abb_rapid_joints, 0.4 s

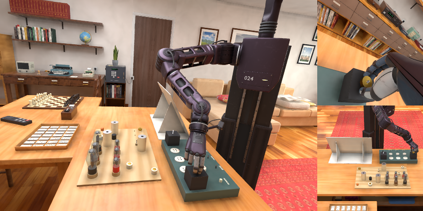R joints 82 42 -123 107 23 -45 88, 499 -129 909, 0 0 -100, 96 28 0, 20, tips 13 20 105, 20 52 106, 5 53 105, -8 34 55, -18 33 50. Torso joints 783. Base. Camera 1006 -31 1259, -85 -44 -28, -48 87 8
MoveAbsJ [81.6,42.0,-122.7,107.1,22.6,-44.6,88.2], vmax, fine, tool0;
g_MoveTo 20.0;
Set_thumb [12.7,19.9,104.9];
Set_index [20.3,52.2,105.8];
Set_middle [5.4,52.8,105.1];
Set_ring [-8.2,33.7,55.3];
Set_little [-17.7,33.3,50.3];
Set_torso [783.0];
Set_base [0.0,0.0,0.0];

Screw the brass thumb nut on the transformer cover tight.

MoveAbsJ [76.5,38.6,-116.2,108.5,24.3,-64.9,103.8], vmax, fine, tool0;
g_MoveTo 1.5;
Set_thumb [15.9,47.8,94.6];
Set_index [18.1,41.1,101.7];
Set_middle [4.2,37.0,98.8];
Set_ring [-8.2,33.7,51.7];
Set_little [-17.2,33.3,47.9];
Set_base [-0.1,0.0,0.0];
